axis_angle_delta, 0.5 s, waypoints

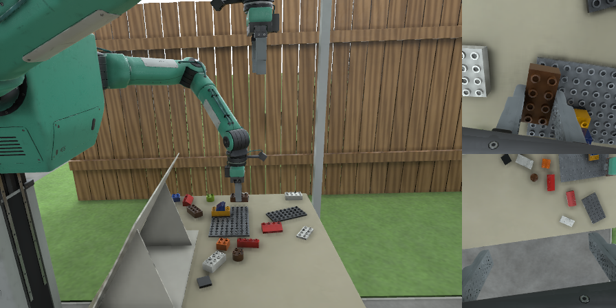R 578 7 504, 0 0 -100, 0 100 0, 110. L 527 289 55, 1 0 -100, -7 -100 0, 31. Base. Camera 512 -731 521, -1 96 -29, 100 0 -4

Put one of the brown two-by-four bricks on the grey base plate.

right position: 0.0 0.0 0.0
left position: -1.6 -0.8 -1.9; rotation: -0.08 0.17 0.98 2.3; gripper: 2.1
base: 0.0 0.0 0.0
